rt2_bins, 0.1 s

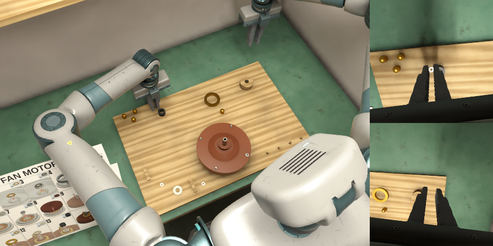R 679 -328 177, 0 0 -100, -9 -100 0, 19. L 643 91 61, 0 0 -100, 5 -100 0, 11. Base. Camera 21 214 1128, 42 -16 -89, -41 -91 -3

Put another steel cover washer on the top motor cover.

0 128 128 128 128 128 128 218 116 114 132 128 128 128 238 128 128 128
